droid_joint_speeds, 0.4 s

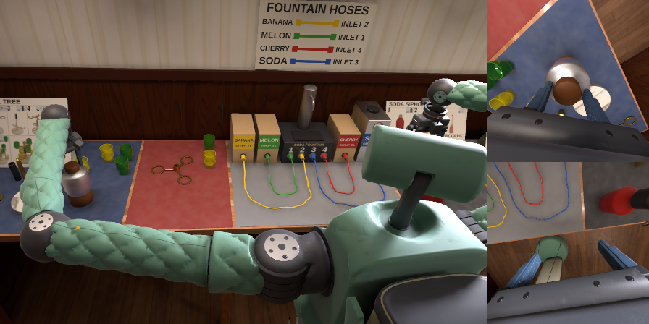R joints -4 120 16 132 120 -79 44, 509 -387 338, 0 0 -100, 0 -100 0, 110. L joints 89 77 -84 72 -92 94 -149, 723 851 181, 0 0 -100, -60 80 0, 58. Torso joints 665. Base. Camera -377 442 1020, 77 -17 -61, -17 -98 5

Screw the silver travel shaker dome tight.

[0.00, -0.01, 0.02, 0.00, 0.01, -0.02, 0.00, 0.00, 0.00, 0.00, 0.02, 0.00, -0.02, 0.01, 1.79, 0.47, -0.006, 0.000, 0.000, 0.000]
